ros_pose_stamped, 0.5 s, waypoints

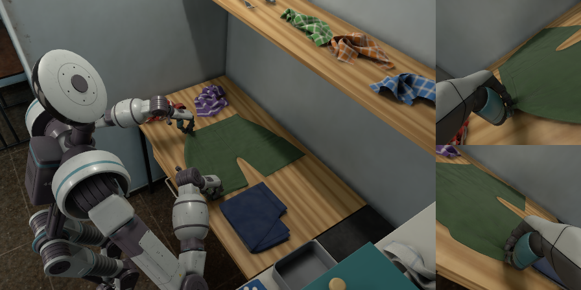R 542 -145 840, 1 0 -100, 100 -2 1, 0, tips 21 52 151, 30 72 154, 6 72 153. L 651 275 873, 8 1 -100, -100 2 -8, 0, tips 23 -50 152, 30 -69 154, 7 -66 152. Base. Camera -4 -1006 2212, 39 58 -71, 84 -54 2
right_pose: {position: {x: 0.5418, y: -0.1445, z: 0.8401}, orientation: {x: 0.714, y: 0.701, z: 0.002, w: 0.005}}
right_gripper: {position: 0.0000}
right_thumb: {thumb_x: 0.0212, thumb_y: 0.0521, thumb_z: 0.1509}
right_index: {index_x: 0.0299, index_y: 0.0718, index_z: 0.1538}
right_middle: {middle_x: 0.0056, middle_y: 0.0722, middle_z: 0.1533}
left_pose: {position: {x: 0.6506, y: 0.2755, z: 0.8726}, orientation: {x: -0.701, y: 0.712, z: -0.028, w: 0.032}}
left_gripper: {position: 0.0000}
left_thumb: {thumb_x: 0.0228, thumb_y: -0.0503, thumb_z: 0.1516}
left_index: {index_x: 0.0304, index_y: -0.0692, index_z: 0.1540}
left_middle: {middle_x: 0.0065, middle_y: -0.0662, middle_z: 0.1524}
base: {forward: 0.0000, left: 0.0000, turn_left: 0.000}

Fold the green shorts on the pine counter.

right_pose: {position: {x: 0.5497, y: -0.1459, z: 0.8726}, orientation: {x: 0.713, y: 0.700, z: 0.010, w: 0.013}}
right_thumb: {thumb_x: 0.0252, thumb_y: 0.0750, thumb_z: 0.1409}
right_index: {index_x: 0.0288, index_y: 0.0536, index_z: 0.1470}
right_middle: {middle_x: 0.0063, middle_y: 0.0638, middle_z: 0.1502}
left_pose: {position: {x: 0.6533, y: 0.2750, z: 0.8903}, orientation: {x: -0.700, y: 0.712, z: -0.030, w: 0.037}}
left_thumb: {thumb_x: 0.0251, thumb_y: -0.0744, thumb_z: 0.1408}
left_index: {index_x: 0.0291, index_y: -0.0504, index_z: 0.1459}
left_middle: {middle_x: 0.0068, middle_y: -0.0606, middle_z: 0.1496}
base: {forward: 0.0000, left: 0.0002, turn_left: 0.000}
